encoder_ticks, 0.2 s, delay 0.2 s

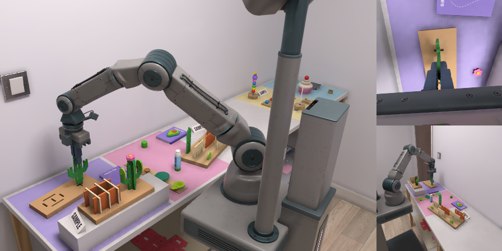R joints -35 44 -18 80 15 58 104, 610 247 128, 0 1 -100, -100 0 0, 4. Torso joints 504. Base. Camera -350 940 831, 51 -74 -45, -82 -58 2
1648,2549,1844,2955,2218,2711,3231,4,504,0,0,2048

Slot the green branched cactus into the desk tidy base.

1650,2558,1845,2956,2220,2701,3229,0,504,0,0,2048
